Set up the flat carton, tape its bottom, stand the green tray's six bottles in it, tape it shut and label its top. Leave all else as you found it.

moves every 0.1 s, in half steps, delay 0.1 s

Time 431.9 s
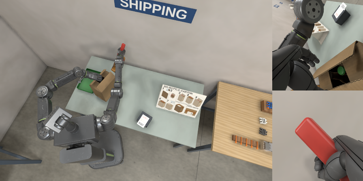C566 R461813503447514584582534546000t502541594i516528582m505530568r493523566l484526567e461813381 L413818419513593535404503528062t513498604i517424605m503423605r489423602l477422590e327779366

R499494495
R499494495494500499500
hold
hold
hold
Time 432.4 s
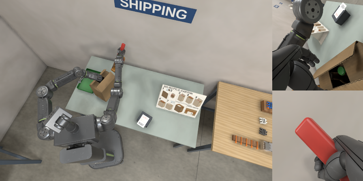C566 R461813503447515584582535545000t502541594i516528582m505530568r493523566l484526567e460813381 L413818419513593535404503528062t513498604i517424605m503423605r489423602l477422590e327779366

R497496493497500501500
hold
L496498495
L494498494
R498494496
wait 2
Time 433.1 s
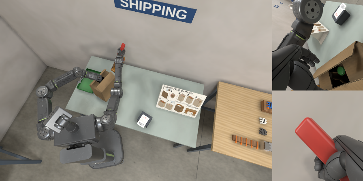C566 R460813503447516584582535545000t502541594i516528582m505530568r493523566l484526567e460813381 L413818419513593535404503528062t513498604i517424605m503423605r489423602l477422590e327779366

L498498496
hold
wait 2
R496490495e505486503
R496486495e517482503
R496486495e531476502
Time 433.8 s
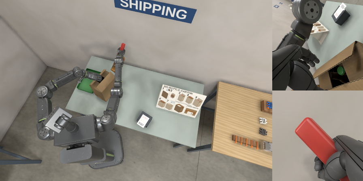C566 R460813504447516584582535545000t502541594i516528582m505530568r493523566l484526567e460812381 L412818419513593535404503528062t513498604i517424605m503423605r489423602l477422590e327779366

R499494495e538474502
R504502493e537476501
R504506493e525482501
Re513486501
hold
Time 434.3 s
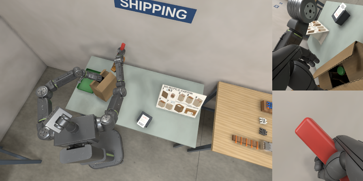C566 R461812504448515584582535545000t502541594i516528582m505530568r493523566l484526567e467809381 L412818419513593535404503528062t513498604i517424605m503423605r489423602l477422590e327779366

hold
hold
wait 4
R496494491
hold
hold
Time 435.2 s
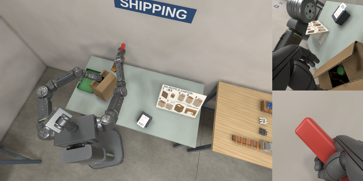C566 R461813504447516584582535545000t502541594i516528582m505530568r493523566l484526567e468809381 L412818419513593535404503528062t513498604i517424605m503423605r489423602l477422590e327779366

hold
R497496493
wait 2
L498512496
L499526495
L499546495e503526502
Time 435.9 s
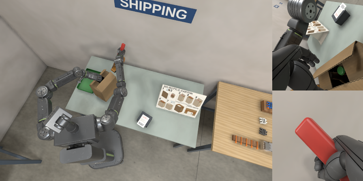C566 R461813503447516584582535545000t502541594i516528582m505530568r493523566l484526567e469810381 L412819419513593535404503528062t513498604i517424605m503423605r489423602l477422590e327779366

L499560495e503528502
L499566495
L499566495
L498562496
L498560496
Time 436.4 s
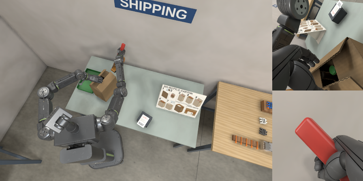C566 R461813503447516584582535545000t502541594i516528582m505530568r493523566l484526567e469810381 L413829419513593535404504528062t513498604i517424605m503423605r489423602l477422590e327784366

L498558496
L498554496t501499501
L498546496
L498536496t503498501i501501500
L498528499t505497501i502500500
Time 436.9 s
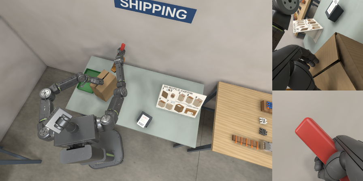C566 R460813503447516584582535545000t502541594i516528582m505530568r493523566l484526567e469810381 L413838418514593535404504528064t509500604i516423605m503423605r489423602l477422590e327790366

Lt506497501
L498516499498500499500t507497501
L497514498i503499500
Lt508497500
Li504499500
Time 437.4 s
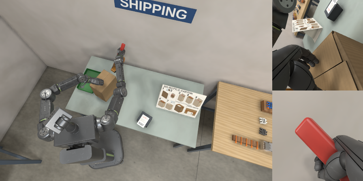C566 R460813503447516584582535545000t502541594i516528582m505530568r493523566l484526567e468810381 L413840418513593535404503527063t509499604i516424605m503423605r489423602l477422590e327791366

R496496495 Lt509497500
R489500484496500500500 Lt509497501
R481504470496502500500 Lt510497501
R474508458
R468512453496502500500 Lt511496501i504500501
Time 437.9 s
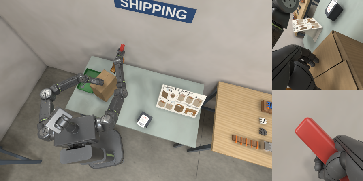C566 R459813501448516584582535544000t502541594i516528582m505530568r493523566l484526567e469812380 L413840418513592536404503527063t510499604i517423605m503423605r489423602l477422590e327791366

R466512456491500504500
R467512462483498509500 L498514496t511496501
R475510471481496512500
R480506479481496512500 Lt512496500i503499500
R482484480488498509500
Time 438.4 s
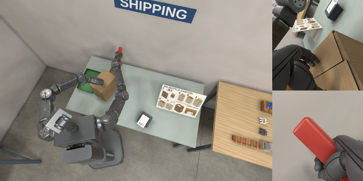C566 R454816494447519583581539543000t502541594i516528582m505530568r493523566l483527568e471819376 L413840419514592536404504527063t511499605i518424606m503423605r489423602l477422590e327791366

R481460477495500501500i500499498
R479438473501500498500e504490500
R480426472505502496500e509486501 Lt512495501
R480422472505502496500
R477424468506502494500 Li502499500
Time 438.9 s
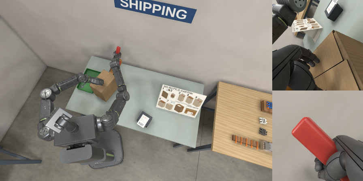C566 R451808491446517582581536546000t502541594i516527581m505530568r493523566l483528568e473819375 L413840419514593535404504528063t512499604i518424605m503423605r489423602l477422590e327791366

R469426458511504490500 Lt513495500
R460432446516504484500
R453438434524504479500
R448442427528504477500
R446448423531506476500
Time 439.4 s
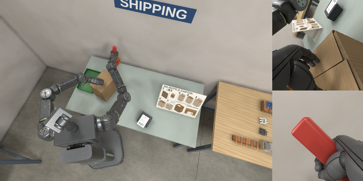C566 R445795483447511584585518550000t502541594i516527580m505530568r493523566l483528568e475821373 L413840419514593535404503528063t512498604i518423605m503423605r489423602l477422590e327791366

R442452421532506477500e497532477 Li501499500
R442458418532506477500e496534476 Lt514494501
R440464417533504476500e496534476
R438472416535504477500e492536474
R437478415535504477500e489538472
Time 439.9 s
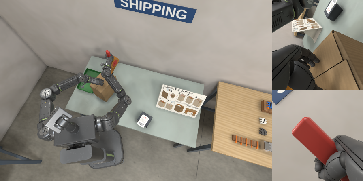C566 R436787468450497586586487550000t502541594i516527580m505530568r493523566l483528568e477828368 L413840419513592536404503528063t511498605i518423605m503423605r489423602l477422590e327791366

R437486415535504477500e487540471 Lt515494500
R438490416534504478500e485538470
R445494425525502485500e485532475
R452498436516502493500e484526481 Lt516494500
R457502444508502498500e483522485
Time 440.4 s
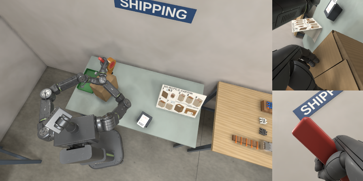C566 R425783453449485585582461542000t502541594i516527580m505530568r493523566l483528568e476835362 L412840419513592536404503528062t511498605i518423605m503423605r489423602l477422590e328791366

R462504451
R471506466
R484506481i500499499 Lt517494499
R493506491498500503500i500499497m500497497
Lt517495499
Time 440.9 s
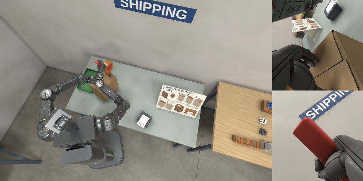C566 R420783446449483585582459541000t502542594i516527580m506530568r493523566l483528568e474837360 L412840419513592536404503528062t511498604i518423605m503423605r489423602l477422590e328791366

R498506499 Lt517495500i502501501
Lt517495500
L499512495
L498504496t517495500
R499504502 L495492497497498498500t517495500
L491482504489490498500i502501500
L485474510478480498500i500501499
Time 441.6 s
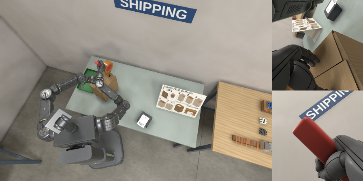C566 R419783446449483584582459541000t502542594i516526578m506531569r493523566l483528568e474837360 L412840418513592536404503528062t513497604i518423606m503423605r489423602l477422590e328791366

L478476517466466498500t510498499i499500499
L475478522459458499500t496502500i498499499e513478506
L471484525453452500500t486504501i499499500
L470486526451450501500t485504500
L470488526448448501500t490503500
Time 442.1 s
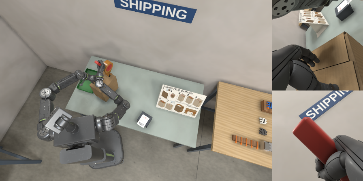C566 R419783446449483585582459541000t502542594i516526578m506531569r493523566l483528568e474837360 L409837421509597521401507511059t526495604i518423605m503423605r489423602l477422590e329788366

L472490527449448500500t495501500
L476494528451450492500
L486498527454450484500t499500500
L494502525457450474500
L500506523460450469500
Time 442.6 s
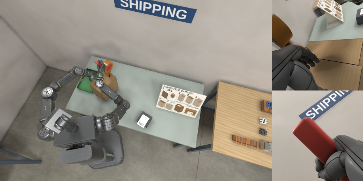C566 R420783446449483585582459541000t502542594i516526578m506531569r493523566l483527568e474837360 L404835426510599488404506472062t513498605i518423605m503423605r489423602l477422590e332787367

L504508521462450466500
L504510521463452464500e494538494
L506510520463452461500e494538494
L505512519464454462500
L503518514473464472500
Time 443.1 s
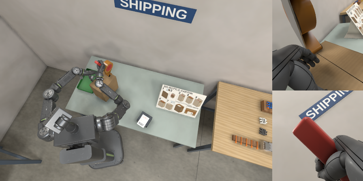C566 R419783446449483585582459541000t502542594i516526578m506531569r493523566l483528568e474838360 L405836429535589472419514443062t513498605i518423605m503423605r489423602l477422590e332794367

R498504496 L502526508483476482500
R492504490 L501530503
R486504480 L501526498498494496500
R474504466502500501500 L501518498
R461506449503500499500
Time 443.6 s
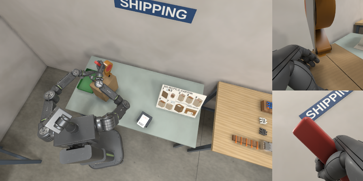C566 R419783445449483585582459541000t502542594i516526578m506531569r493523566l483527568e474838360 L406839432554578468434515426063t514498605i518423605m503423605r490423602l477422590e331799366

R450508432504500498500e474524482 Lt497500500r499501501
R440508417507500497500e470528480 Lt496500500
R429510404510500495500e465530477 Lt495500500
R424510398511500493500 Lt494500500
R425510399 Lt493501500r498501501
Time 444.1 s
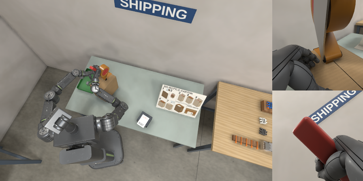C566 R409783432449481584580455539000t502542594i516526578m506531569r493523566l483527568e469842357 L406839432554578468434515426062t516498605i518423605m503423605r491422602l477422590e332799365

R429508404505500499500
R432508408505500499500 Lt492501499
R434508409505498499500e436538452 Lt491501499r497502501
R436510412507498497500e441536451
R441510420509498496500e448530455 Lt490501499
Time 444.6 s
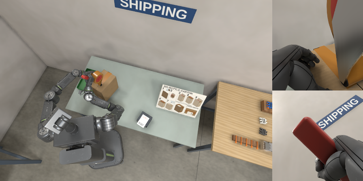C566 R397784415448479583579450536000t502542594i516526578m506531569r493523566l483527568e460848351 L406839432554578468435515426062t516498605i518423605m503423605r491422602l477422590e332799365

R445512425510500495500e462522466 Lr497502500
R448516431513500494500e473516475 Lt490501499
R452518436514500492500e482512480 Lt489500499
R456518441514500492500
R454518437519498488500 Lt489500499
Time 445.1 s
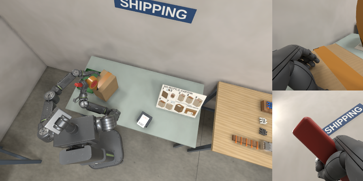C566 R385786398447475581575442532000t502542594i516526578m506531569r493523566l483528568e453852345 L406839432554578468435516426063t515498604i518423605m503423605r489423602l477422590e332799366

R450520432521498485500 Lt489500499r498502501
R447522429528498480500 Lt488500499
R447532429531498476500
R449550430534498474500 Lt487499499
R450566435535498472500
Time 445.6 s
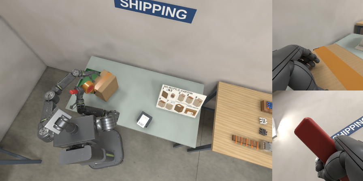C566 R376790386444469577569431523000t502542594i516527578m506531569r493523566l483527567e452853342 L406839432555578468435516426063t514498604i518423605m503423605r489423602l477422590e332799365

R467570454527498479500
R485562479518498485500e524502496 Lt486499499
R504540505e525504489
R515520521507498492500e526500495
R518502525507498492500e526496504
